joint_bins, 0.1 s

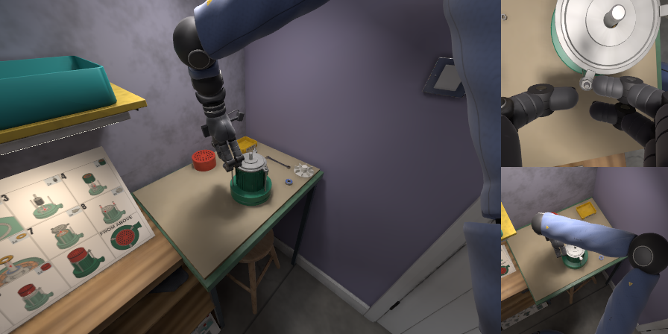R joints 135 14 -123 111 -64 33 -23, 670 -19 161, 2 -13 -99, -91 -40 4, 12, tips 0 -18 158, 15 17 160, -15 17 160. Torso joints 523. Base. Head -8 36. Camera 142 -16 534, 80 -12 -59, -15 -99 0

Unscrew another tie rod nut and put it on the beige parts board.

125 130 132 127 123 126 164 20 128 128 128 128 128 128 128 128 128 128 128 128 128 128 128
